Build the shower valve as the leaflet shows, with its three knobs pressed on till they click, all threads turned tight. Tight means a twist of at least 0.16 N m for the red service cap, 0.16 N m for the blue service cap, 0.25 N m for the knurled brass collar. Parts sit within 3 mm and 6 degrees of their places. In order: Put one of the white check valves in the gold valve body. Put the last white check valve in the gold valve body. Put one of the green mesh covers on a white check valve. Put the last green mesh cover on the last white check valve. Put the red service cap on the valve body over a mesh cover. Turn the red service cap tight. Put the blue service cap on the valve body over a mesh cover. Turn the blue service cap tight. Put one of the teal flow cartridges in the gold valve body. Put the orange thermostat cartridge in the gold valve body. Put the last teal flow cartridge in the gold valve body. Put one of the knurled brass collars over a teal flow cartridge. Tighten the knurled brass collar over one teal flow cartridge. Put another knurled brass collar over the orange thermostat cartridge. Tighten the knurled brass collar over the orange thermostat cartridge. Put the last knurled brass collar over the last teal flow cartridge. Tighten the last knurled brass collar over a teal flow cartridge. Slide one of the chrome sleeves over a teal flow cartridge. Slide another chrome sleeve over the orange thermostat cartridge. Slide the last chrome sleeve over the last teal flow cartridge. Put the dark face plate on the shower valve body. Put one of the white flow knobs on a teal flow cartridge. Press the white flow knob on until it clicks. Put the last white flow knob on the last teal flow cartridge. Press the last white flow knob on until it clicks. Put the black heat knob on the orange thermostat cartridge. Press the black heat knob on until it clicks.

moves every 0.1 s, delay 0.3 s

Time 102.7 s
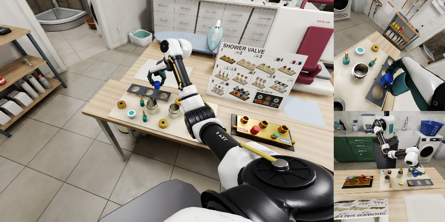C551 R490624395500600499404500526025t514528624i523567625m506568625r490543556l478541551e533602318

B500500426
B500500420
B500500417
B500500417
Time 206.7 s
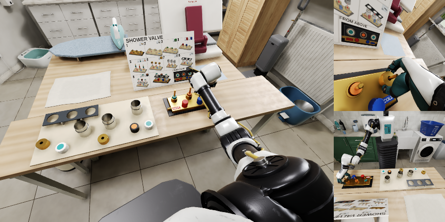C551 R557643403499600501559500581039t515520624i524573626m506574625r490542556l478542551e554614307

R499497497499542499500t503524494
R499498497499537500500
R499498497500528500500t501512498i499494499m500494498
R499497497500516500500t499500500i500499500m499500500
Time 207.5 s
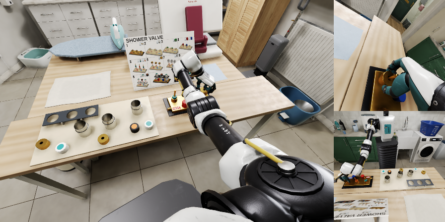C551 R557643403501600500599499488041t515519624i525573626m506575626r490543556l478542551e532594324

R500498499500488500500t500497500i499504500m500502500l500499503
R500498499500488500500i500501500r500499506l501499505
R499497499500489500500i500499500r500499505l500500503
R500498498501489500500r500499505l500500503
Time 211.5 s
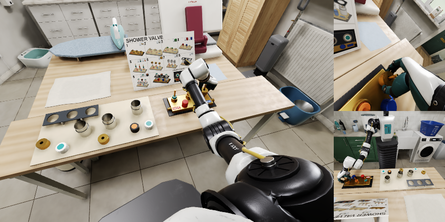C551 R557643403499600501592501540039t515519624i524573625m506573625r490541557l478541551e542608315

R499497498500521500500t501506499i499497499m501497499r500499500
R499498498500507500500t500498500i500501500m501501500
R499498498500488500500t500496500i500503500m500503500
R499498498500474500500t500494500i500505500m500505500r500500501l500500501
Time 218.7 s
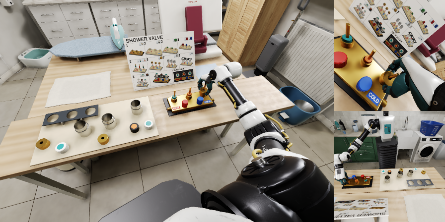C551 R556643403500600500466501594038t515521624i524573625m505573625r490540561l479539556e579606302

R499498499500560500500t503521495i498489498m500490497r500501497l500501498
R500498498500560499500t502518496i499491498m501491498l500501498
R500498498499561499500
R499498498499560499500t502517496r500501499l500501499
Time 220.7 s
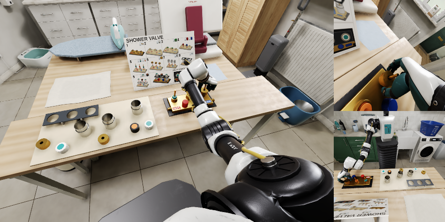C551 R557643403501600499572500569053t515513624i523581625m506581626r490540561l479539556e554614307

R499498499500444501500l500501501
R499497499501447501500r500499501
R500498499501451501500
R501497499500454501500t500505500i500495500m500495500
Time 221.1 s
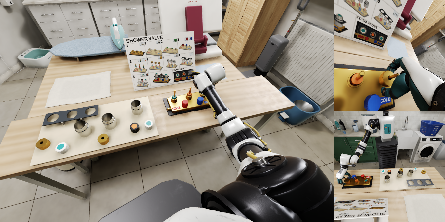C551 R556643403501600499504501600052t515513624i523581625m506580626r490541565l479538558e575609302

R501498500499455501500
R501497500499455501500t500505500i500495500m500495500
R499498499500461501500t500504500i500495500m500495500
R498497498501476501500t500504500i500495500m500499500
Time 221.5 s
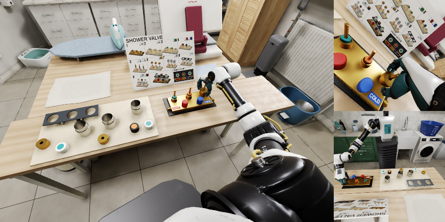C551 R556643403501600500442501582048t515515624i523578626m506578626r490540566l479539559e580600306

Ri500498499m500498499
R500497498500499500500t501519496i499494498m500493497r500501498l500500498
Rt502531491i499488497m500486495r500500497
R499498499500500500500t503535488i498484496m500483494r500500497l501500497
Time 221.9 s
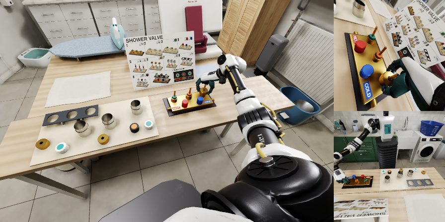C551 R556643403500600500414500550042t515517625i524573626m506574626r490540566l479539559e575596313

R499497499500501500500t503535488i498482496m500482494r500500497
R499497499500514500500r500500497l501501498
R500498499500530499500i498483496r500500497l500500498
R500498499501541499500t502531490i498486497m500485495r500500497l500500498
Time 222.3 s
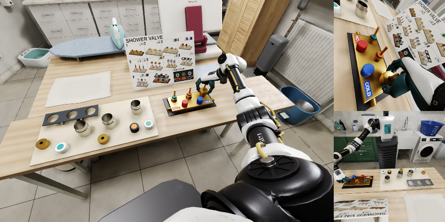C551 R556643403500600500413500550038t515521624i524573625m506574625r490540563l479539557e574596314

R499498499501545500500t502526493i498488498m500487497l500500498
R499498499501545500500t501521495i499490498m500489497r500501497l500501498
R499498499500548500500t501517496i499492498m500491497l500501498
R499498499500550500500t501514497i499493499m500492498
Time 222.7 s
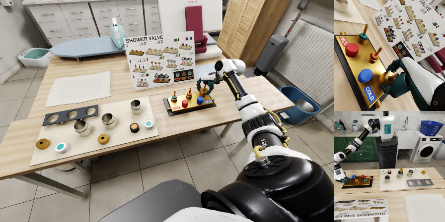C551 R557643403501600500439501579038t515520624i524573625m506574625r490540560l479540554e581602305

R499498499500554500500t501512498i499495499m500493498r500501499l500501499
R500498499500556500500t501517497i498492499m499490498
R500498499500558500500t502526493i498488497m499486496r499501499
R500498498500560499500t503530491i498486497m499484495r499501499
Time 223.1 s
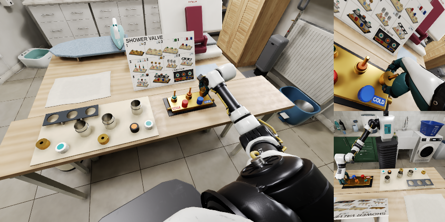C551 R556643403500600500498500600039t515520624i524573625m507574625r490541557l478541552e573611301

R500498498499560499500i498485497m500484495
R500498498499560499500t503529492r500501499
R500498498499555499500t502527492i498486497m500485495
R499498497500546499500t502525493i498487497m500486496
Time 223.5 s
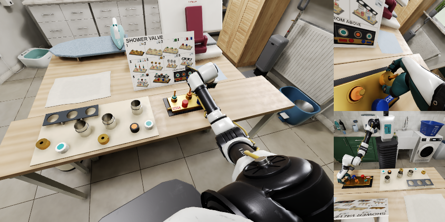C551 R557643403499600501568500573038t515521624i524573625m506574625r490542556l478541551e551613308

R499498497500539500500t501521495i498489498m500488497
R500498497500533500500t501515497i499492499m500492498
R500498497499522500500t500505499i500497499m500497499
R499498497499508500500t500499500i500501500m500501500
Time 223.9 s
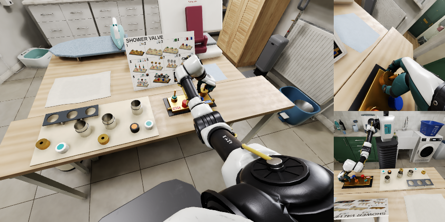C551 R557643403500600501599500514038t516520624i524573625m506574626r490543556l478541551e536602319

R499498498500490501500t500497500i500503500m500503500
R500498497500476501500t500495500i499505500m500504500
R501499497500467500500t499493500i499506500m500506500r500498504l500499502
R501498498500459500500t499495500m500505500r500499504l501498506
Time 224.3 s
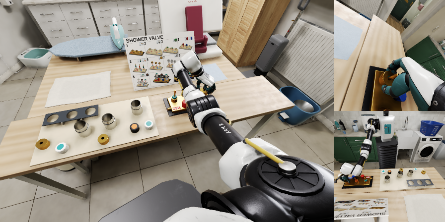C551 R557643403501600500599499489042t516519624i525575626m506576626r490543556l478541551e533596323

R500499499500451500500t499498500i500502500m500502499r500498507
R500498499500446500500l500499502
R499498499500444500500i500499500m500499500r500499505l500500502
R500497499500443501500m500499500r500500502l500500502
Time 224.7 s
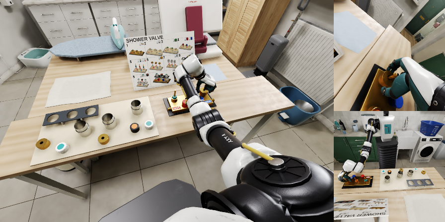C551 R557643403500600500594500535054t515513624i524581626m506582626r490541560l478540555e544610313

R500498499500444501500r500500502
R500498499500444501500l501500502
R499498499500444501500r500500501
R500497499500447501500
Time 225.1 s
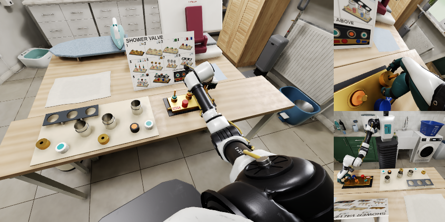C551 R557643403500600499545500589053t515513624i524581626m506581625r490540565l478539558e564613303

R500497499501450501500
R500498499500453501500t500510500i500490500m500491500
R500498500500454501500t500512500i500488500m500488500
R500497500500456501500t500511500i500492500
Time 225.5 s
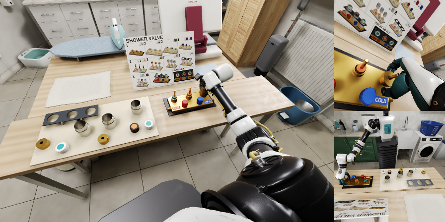C551 R556643403501600499475501597053t515513624i524580626m506580625r490540566l479539559e580605302

R500497499500469501500t500505499i499499499m500499499
R500498498500484501500t500519495i498493498m500494497r500500497l500500498
Rt501532490i498486496m500488495
Rt501533489i499485496m500486495r500500497l501500497
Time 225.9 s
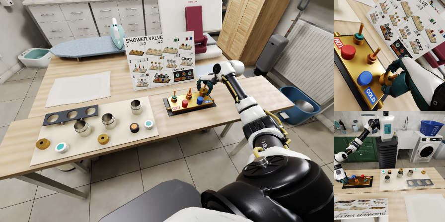C551 R556643403501600500425501566041t516518625i524573626m506574626r490540566l479539560e577598310

R499497499t502535488i498481495m500482494r500500497l501501497
Ri498481495r500500497
R499497499500501500500r500500497l500500498
R499497499500514499500t501535488r500500497l500500498
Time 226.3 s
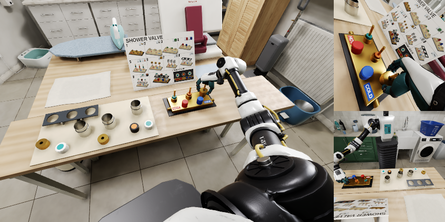C551 R557644403500600500420500560038t516521624i524573625m506574625r490540563l479539557e577598311

R499497499500530499500
R499497499501542500500r500501497l500501498
R500497499501545500500
R500497499501546500500
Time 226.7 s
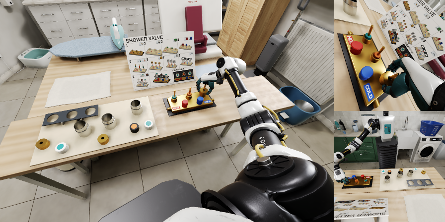C551 R556644403501600499427501568038t515520624i524572625m506574625r490540559l479540554e579600307

R500497499501549500500t504535488r500501499l500501498
R500497499501547500500
R500497499500537500500
R500497499500526499500r499501499
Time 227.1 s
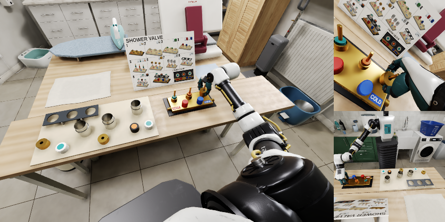C551 R556644403500600499478501597038t514520624i525572625m506574625r490541557l478541552e577608301

R501497498500520499500t504532490i497484496m499483494
R501497498500519499500t504535488i497483496m499482494r499502499
R501497498500518500500t505535488
R501497498500518499500r500501500
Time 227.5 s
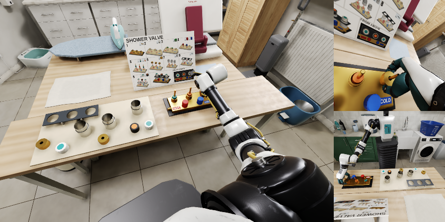C551 R556644403500600500523500597038t514521624i525572625m507574625r490542556l478542551e568613302

R501497498500518499500i497482495m499481493
R501497498500517499500
R501497498500513500500
R501497497500510500500
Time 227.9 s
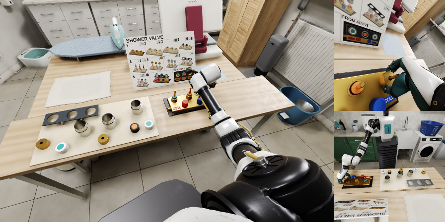C551 R556644403500600500546500589038t514521624i525572625m506574625r490543556l478542551e561614304

R502497497500508500500
R502497497500507499500t509535488
R502497497499506499500
R502497497499507499500
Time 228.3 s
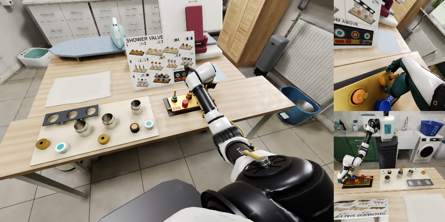C551 R556644403499600501559500581038t512521624i525572625m506575625r490543556l478542551e557614305

R502497497499507500500
R500498498500499500500t510535488
hold
hold
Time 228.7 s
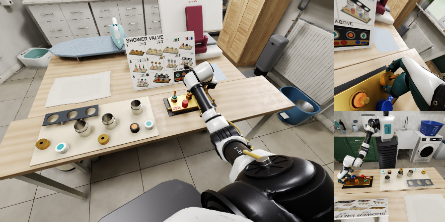C551 R556644403500600500565500576037t512521624i525572625m506575625r490543556l478542551e554614306

hold
hold
R502497497500503500500t509537487i497482495m499480493
R503497497500506500500t509538485i497481494m499479492
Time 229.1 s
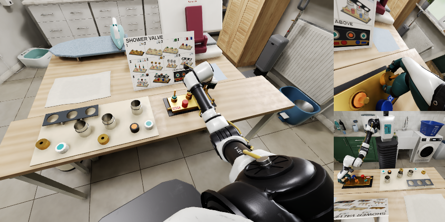C551 R556644403500600500563500577037t514521624i525572625m506574625r490543556l478542551e555614306

hold
hold
hold
R501497498t505520495i498490498m500489497
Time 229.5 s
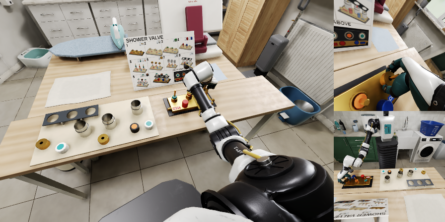C551 R556644403499600501567500575037t514521624i525571625m506575625r490543556l478542551e554614306

R499497500t499500500i500499500m500499500
R498497500499500499500t500498500i500502500m500502500
R498498500499497499500t500497500i500504500m500504500
R499498499500484500500t501490500i499511500m500510500r500499502l500499501
R500499499500469500500t501490500r500498505l501498505
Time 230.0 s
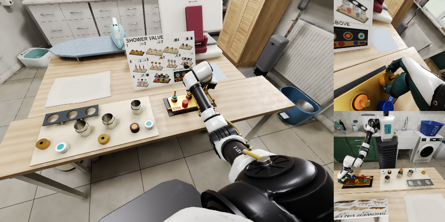C551 R556644404500600500567500574040t514519624i525572625m506575626r490543556l478542551e553614307

R501498498500458500500t501494500i499506500m500503500r500499504l500499504
R500498498500455500500t501500500i499501500r500497504l501498504
R499498499500455501500t500502500m500497500r500498504l500499504
R499497499500458501500l501499504
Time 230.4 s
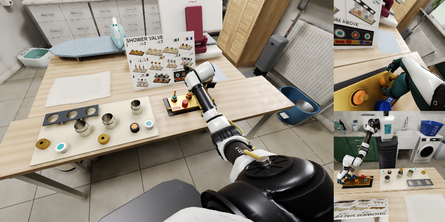C551 R556644404501600500545500589058t515510624i525582625m506585626r490542559l478540553e562614304

R499491499500471501500l500501503
R498484498r500500502l501500502
R495472498
R491462498501499500500t500499500i500501500m500501500
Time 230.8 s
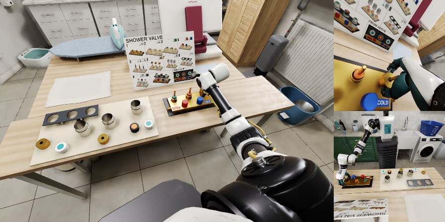C551 R556643404501600499491501600056t515511624i524582625m506582626r490540564l478539558e575608302

R480458496501497500500r500501501
R467463494500495500500
R454475493499493500500
R449486493500492500500
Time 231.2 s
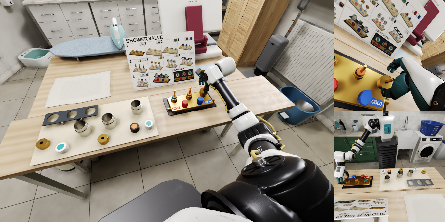C551 R554633404501600500484500599056t515511624i524582625m506582626r490540565l479539560e577605305

R445494492500491500500
R446497492500492500500
R448497492500492500500
R455498493500493500500
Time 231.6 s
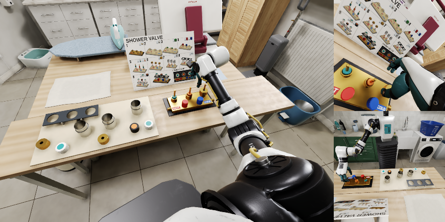C551 R537625401500600500475500597057t515511624i524583625m506583626r490540566l479539560e563609308

R467498494500495500500
R478498495500496500500
R489498497
hold
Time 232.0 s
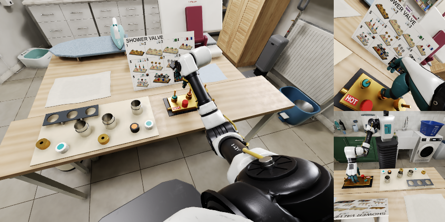C551 R518624399501600500465500594057t515511624i524583625m506583626r490540566l479539560e546613309

hold
hold
hold
hold
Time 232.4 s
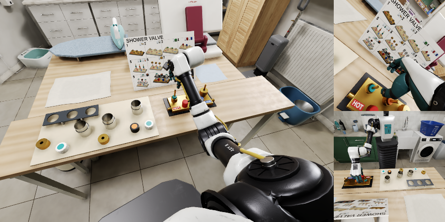C551 R514624398501600500463500593057t515511624i524583625m506583626r490540566l479539560e544613309

R499499499
hold
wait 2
B500500501
B500500506
